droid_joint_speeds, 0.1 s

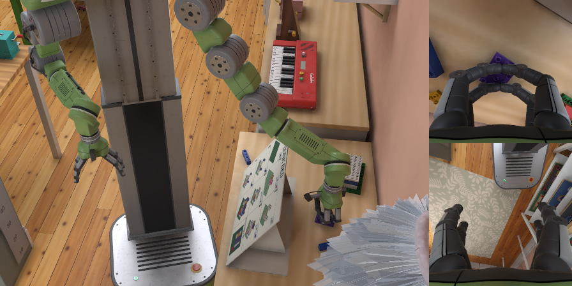R joints -22 -61 22 131 37 -112 -31, 159 -166 907, 0 0 -100, 0 100 0, 126, tips 18 -74 147, 18 74 147, -18 74 147, -18 -74 147. L joints 54 29 -3 40 159 78 104, 345 558 726, 0 -2 -100, -100 -1 0, 0, tips 19 8 129, 18 -5 130, -18 -7 129, -18 6 129. Torso joints 833. Base. Camera 1374 14 2109, -72 12 -68, 18 98 -2

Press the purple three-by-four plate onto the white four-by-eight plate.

[-0.01, 0.00, 0.00, 0.00, 0.00, 0.00, 0.01, 0.00, 0.000, 0.000, 0.000, 0.000, 0.000, 0.000, 0.000, 0.000, 0.000, 0.000, 0.000, 0.000, 0.02, 0.08, -0.04, -0.09, 0.02, -0.06, 0.00, 1.00, 0.000, -0.013, -0.004, 0.000, 0.020, -0.011, 0.000, 0.019, -0.009, 0.000, -0.029, -0.018, 0.000, 0.000, 0.000, 0.00]
